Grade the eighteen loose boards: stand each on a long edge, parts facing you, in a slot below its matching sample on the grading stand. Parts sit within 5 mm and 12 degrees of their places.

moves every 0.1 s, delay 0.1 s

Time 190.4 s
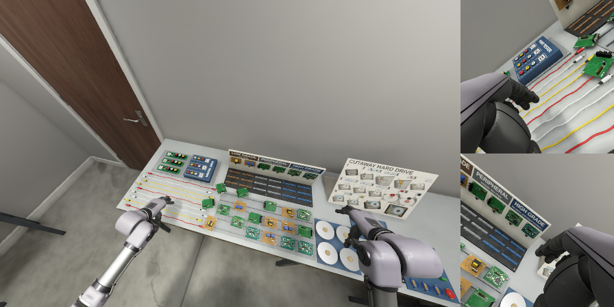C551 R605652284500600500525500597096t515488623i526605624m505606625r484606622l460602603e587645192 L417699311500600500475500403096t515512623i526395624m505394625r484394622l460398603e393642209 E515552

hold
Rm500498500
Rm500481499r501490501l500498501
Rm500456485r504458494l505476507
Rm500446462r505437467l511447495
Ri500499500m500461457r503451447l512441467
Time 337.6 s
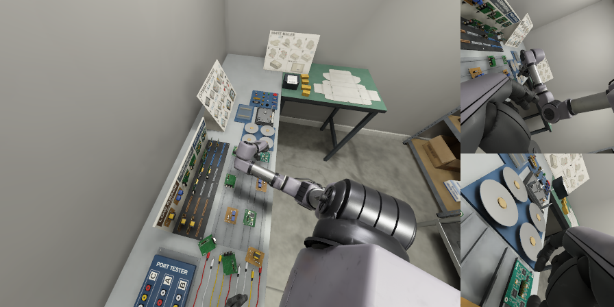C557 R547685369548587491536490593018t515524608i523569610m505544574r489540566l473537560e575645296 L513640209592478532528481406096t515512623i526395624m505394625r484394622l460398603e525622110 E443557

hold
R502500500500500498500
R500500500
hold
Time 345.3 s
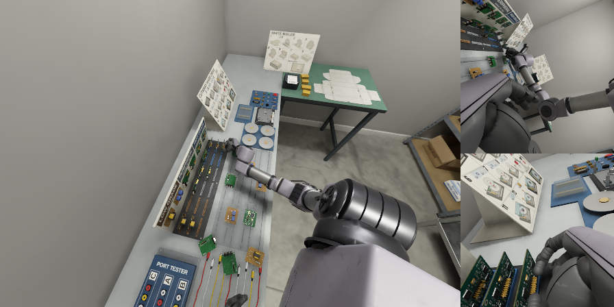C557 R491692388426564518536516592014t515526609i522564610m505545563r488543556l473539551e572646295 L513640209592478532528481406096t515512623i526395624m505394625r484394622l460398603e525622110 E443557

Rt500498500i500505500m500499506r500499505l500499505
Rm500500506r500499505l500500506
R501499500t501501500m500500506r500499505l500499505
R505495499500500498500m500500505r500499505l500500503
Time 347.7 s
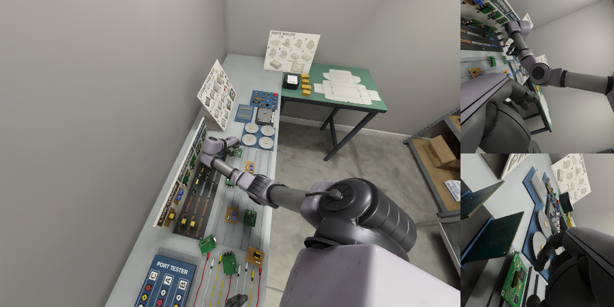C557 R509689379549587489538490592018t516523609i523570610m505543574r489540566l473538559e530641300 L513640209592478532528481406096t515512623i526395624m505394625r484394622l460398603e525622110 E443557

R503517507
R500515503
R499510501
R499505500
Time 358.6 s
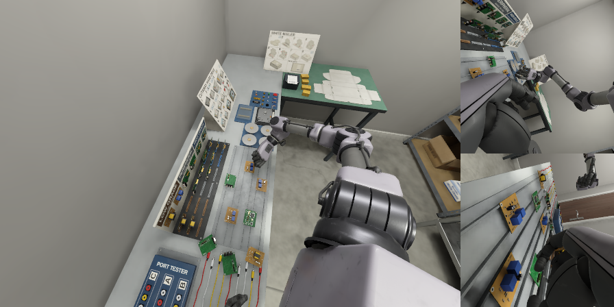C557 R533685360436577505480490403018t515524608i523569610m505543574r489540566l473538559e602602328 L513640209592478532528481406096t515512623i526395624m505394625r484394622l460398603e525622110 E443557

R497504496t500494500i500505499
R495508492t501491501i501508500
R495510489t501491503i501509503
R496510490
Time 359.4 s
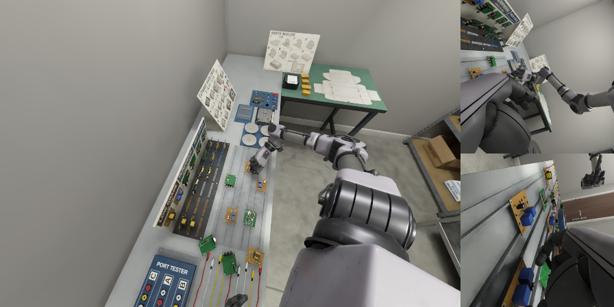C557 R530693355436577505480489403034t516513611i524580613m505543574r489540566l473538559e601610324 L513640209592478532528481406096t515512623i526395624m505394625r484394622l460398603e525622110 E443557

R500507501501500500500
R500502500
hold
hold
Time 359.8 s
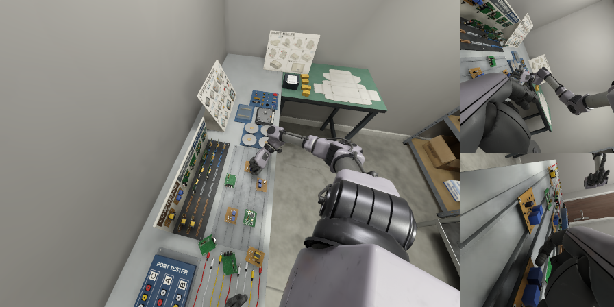C557 R530696355436577505480490402034t516513611i524580613m505543574r489540566l473538559e599613322 L513640209592478532528481406096t515512623i526395624m505394625r484394622l460398603e525622110 E443557

Rt500502498i500498498
Rt500505497i500495497
Rt500505497
Rt500504499i500496499
Rt500504500i500496500
Rt500505500i500495500
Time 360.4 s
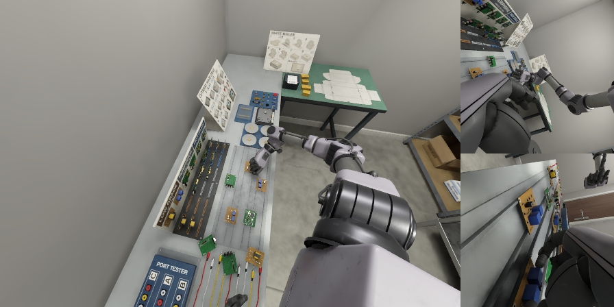C557 R530696355436577506480490403027t516518608i523575610m505543574r489540566l473538559e600613322 L513640209592478532528481406096t515512623i526395624m505394625r484394622l460398603e525622110 E443557

Rt500504499i500497499
Rt500506498i499495497m500500497r500500497l500500498
Rt501509497i500492496
Rt501509498m500500497r500500497l500500497
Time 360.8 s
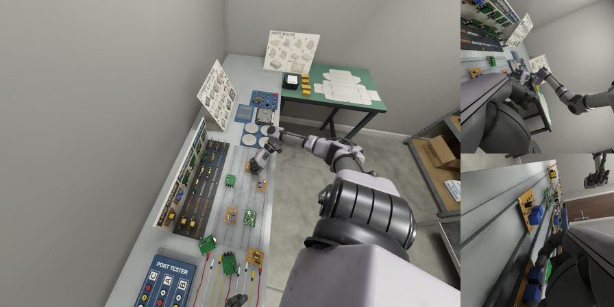C557 R531696355436577506480490403024t515519608i523574610m505544573r489540565l473538559e600613322 L513640209592478532528481406096t515512623i526395624m505394625r484394622l460398603e525622110 E443557

Ri499492498m500500497r500500497
Rm500500497l500500498
Rm500500497r500500497l500500498
R500499500
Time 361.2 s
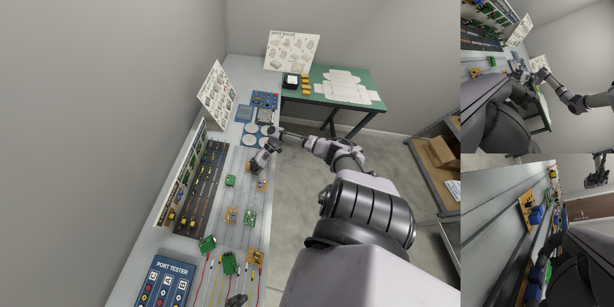C557 R531696355436577506480490403024t515520608i523573609m505544568r489540561l473538556e600613322 L513640209592478532528481406096t515512623i526395624m505394625r484394622l460398603e525622110 E443557

R500496500m500500497r500501497l500501498
R499491500499501499500
R495487500497508496500m500500497r500501498l500501498
R489485499494515492500
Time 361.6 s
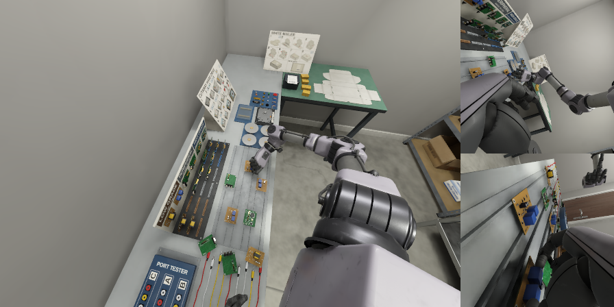C557 R530693355437578506477490403024t515520608i523573609m505544565r488541557l473539553e600611323 L513640209592478532528481406096t515512623i526395624m505394625r484394622l460398603e525622110 E443557

R481483498491523487500
R474482498489529484500t502509498m500501499r500501499l500501499
R472484499489529484500
R473486499489527486500
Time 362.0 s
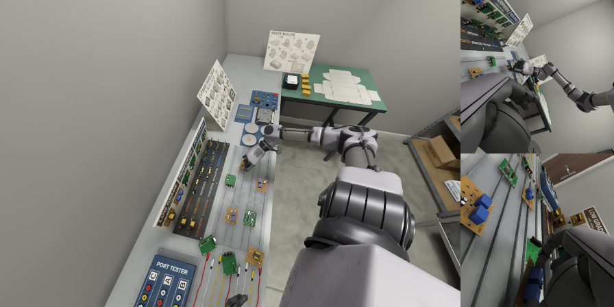C557 R522686354459590514442486420024t515520609i523573609m505544563r488542556l472540552e604600327 L513640209592478532528481406096t515512623i526395624m505394625r484394622l460398603e525622110 E443557

R474488499491525487500
R475490500492523488500
R473490500491525488500
R471490501490526486500
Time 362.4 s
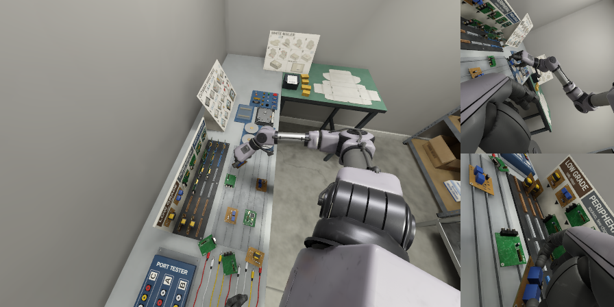C557 R512682354483598511415491449024t515520609i523573609m505545563r488543556l472540552e604603326 L513640209592478532528481406096t515512623i526395624m505394625r484394622l460398603e525622110 E443557

R468490502489529484500
R465490503488532483500
R466490503488533486500
R468491502488534491500
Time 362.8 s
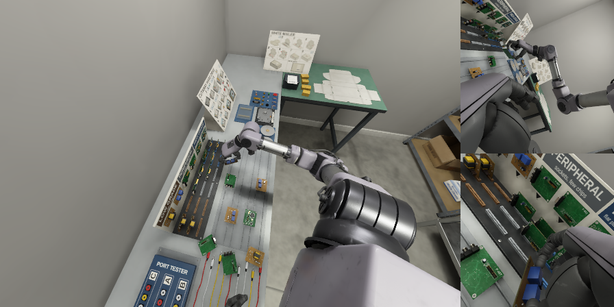C557 R498677355508600495401508492024t515520609i523573609m505545563r488543556l472540552e589625318 L513640209592478532528481406096t515512623i526395624m505394625r484394622l460398603e525622110 E443557

R473492502489534501500
R477492501490534511500
R479493501491535516500
R479494500492536518500
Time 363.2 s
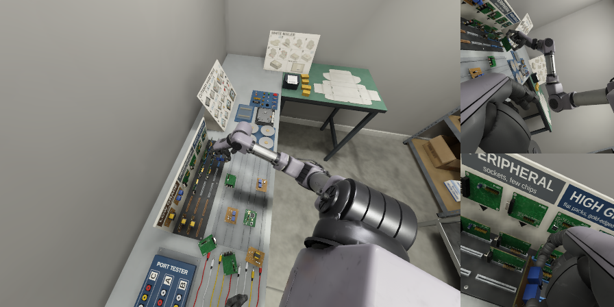C557 R486673355494597476409505541024t515520609i523573609m505545563r488543556l472540552e578635313 L513640209592478532528481406096t515512623i526395624m505394625r484394622l460398603e525622110 E443557

R479495498492535518500
R480497497492535517500
R480498497492535517500
R481498496491535517500
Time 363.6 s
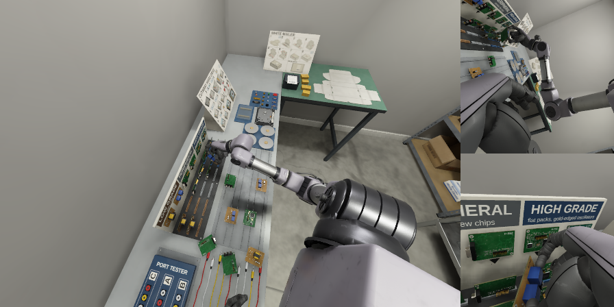C557 R474670354453586480449492586024t515520609i523573609m505545563r488543556l472540552e576645296 L513640209592478532528481406096t515512623i526395624m505394625r484394622l460398603e525622110 E443557

R483500495491535517500
R485501495492535517500
R488503494493533516500
R492504494494527513500
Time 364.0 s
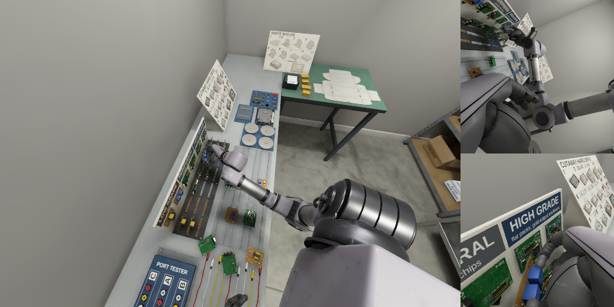C557 R468669353429571498494497600024t515520609i523573609m505545563r488543556l472540552e566651280 L513640209592478532528481406096t515512623i526395624m505394625r484394622l460398603e525622110 E443557

R496503497496516508500
hold
hold
hold
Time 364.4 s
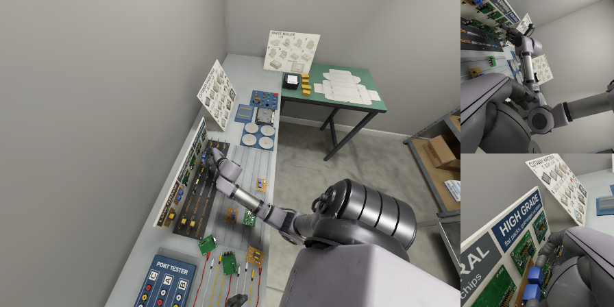C557 R466670353424564510514502599024t515520609i523573609m505545563r488543556l472540552e559653269 L513640209592478532528481406096t515512623i526395624m505394625r484394622l460398603e525622110 E443557

hold
B498506497
B495517493
B492530489
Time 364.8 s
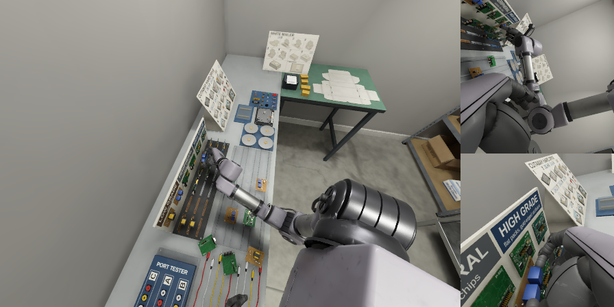C556 R466670353424564510514502599024t515520609i523573609m505545563r488543556l472540552e559653269 L513640209592478532528482406096t515512623i526395624m505394625r484394622l460398603e525622110 E443557

B490541485
B488550481
B486556478
B485559476
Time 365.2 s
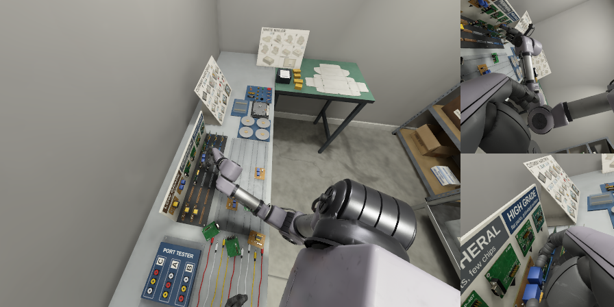C557 R466670353424564509514502599024t515520609i523573609m505545563r488543556l472540552e559653269 L513640209592478532528481406096t515512623i526395624m505394625r484394622l460398603e525622110 E443557

B485560476
Rt503509497l500500499 B485561476
B486557477
B487551480
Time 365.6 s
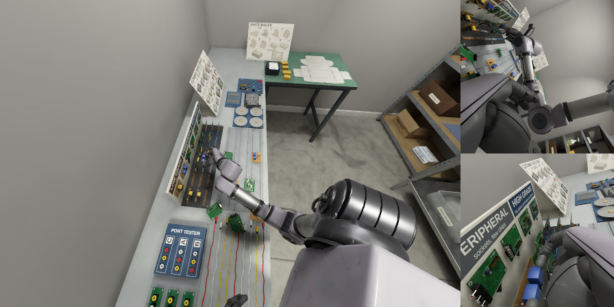C557 R466670353424564509514502599024t516520608i523573609m505545563r488543556l472540551e559653273 L513640209592478532528481406096t515512623i526395624m505394625r484394622l460398603e527622114 E443557

B489542484
B492532487
B495520492
B498508496
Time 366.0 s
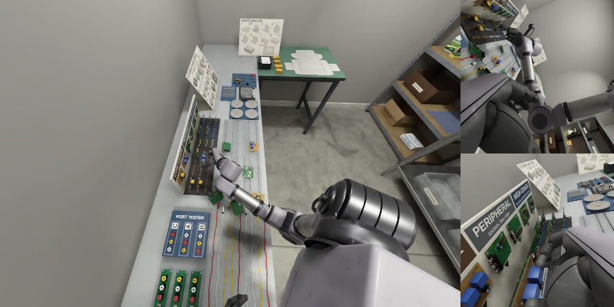C557 R466670352424564510514502599024t516520608i523573609m505545563r488543556l472540551e559653269 L513640209592478532528481406096t515512623i526395624m505394625r484394622l460398603e525622111 E443557

hold
hold
hold
hold
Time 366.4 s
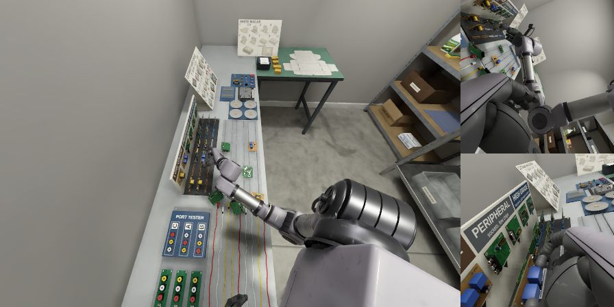C557 R466670353424564510514502599024t516520608i523573609m505545563r488543556l472540551e559653269 L513640209592478532528481406096t515512623i526395624m505394625r484394622l460398603e525622110 E443557

hold
hold
R485507499501500499500
R471515498502500498500
